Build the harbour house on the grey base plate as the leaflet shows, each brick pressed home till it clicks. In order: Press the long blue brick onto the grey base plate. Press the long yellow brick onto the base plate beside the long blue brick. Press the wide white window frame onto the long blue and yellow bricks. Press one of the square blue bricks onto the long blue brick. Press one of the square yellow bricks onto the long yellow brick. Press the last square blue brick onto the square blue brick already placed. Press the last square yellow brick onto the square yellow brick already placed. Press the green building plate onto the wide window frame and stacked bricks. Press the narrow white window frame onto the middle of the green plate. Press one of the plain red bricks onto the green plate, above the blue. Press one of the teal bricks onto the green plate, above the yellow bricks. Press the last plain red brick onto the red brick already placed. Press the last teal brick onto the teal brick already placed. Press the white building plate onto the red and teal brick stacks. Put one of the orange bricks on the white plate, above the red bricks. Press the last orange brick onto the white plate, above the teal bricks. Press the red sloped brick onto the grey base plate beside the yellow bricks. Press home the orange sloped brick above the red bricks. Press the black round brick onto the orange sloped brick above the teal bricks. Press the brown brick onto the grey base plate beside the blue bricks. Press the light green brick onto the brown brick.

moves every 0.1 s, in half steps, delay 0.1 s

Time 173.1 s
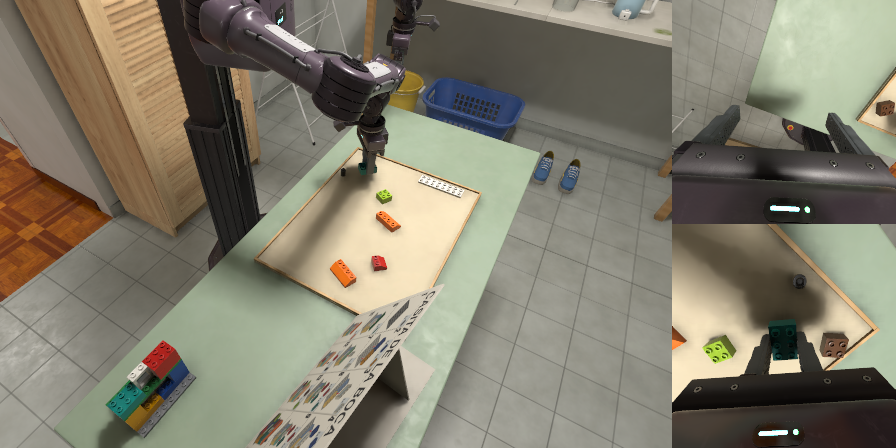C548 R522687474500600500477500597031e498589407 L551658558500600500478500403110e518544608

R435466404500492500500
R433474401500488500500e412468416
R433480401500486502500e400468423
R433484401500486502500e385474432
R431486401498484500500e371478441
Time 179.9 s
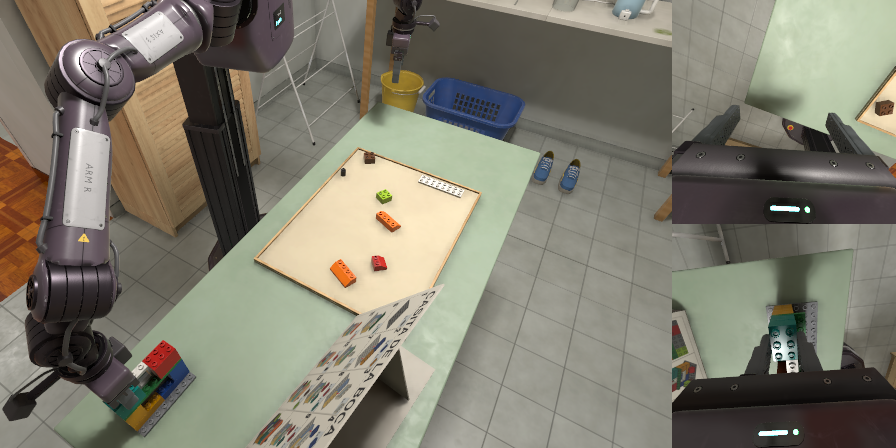C548 R413676312500600500415500553031e414573383 L550658557500600500478500403110e518544608

hold
hold
R500492504
R502474506
R511462515
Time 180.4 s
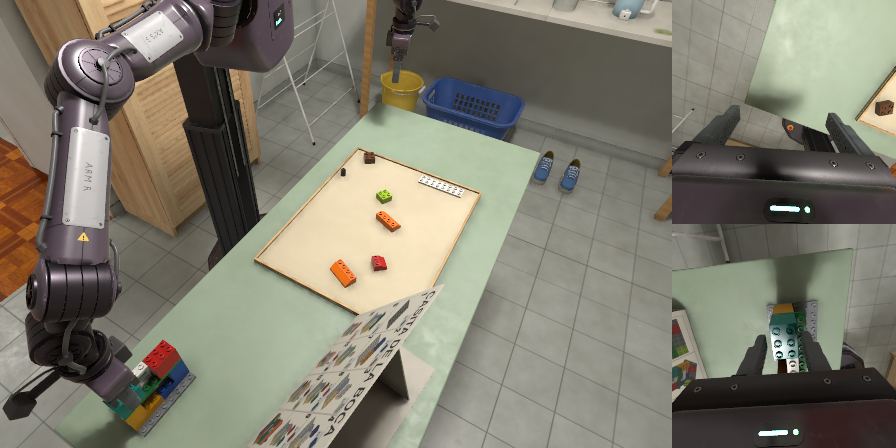C548 R413674313500600500415500553044e414573383 L550658557500600500478500403110e518544608

R533462538
R558468560500496500500
R573478573500490500500
R582490582502488498500
R586500584502484498500e475498516
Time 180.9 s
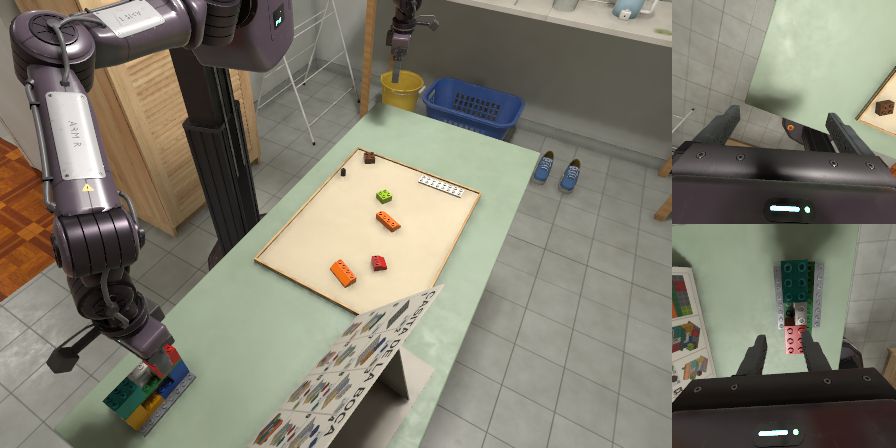C548 R430666329500600500412500548044e401566390 L550658557500600500478500403110e518544608

R586504584500478500500e485508509
R586506584500474500500
R584506584502472500500
R584506586502472500500
R584506586500470498500
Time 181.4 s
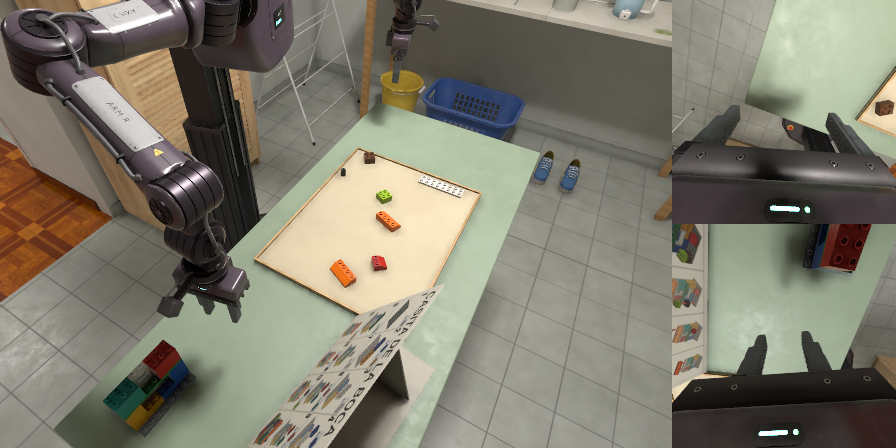C548 R454668351499600500403500525044e400567390 L550658557500600500478500403110e518544608

R584506584500470498500
R584506582502470500500
R584508584502470500500
R584508584500470500500
R584506584500470500500
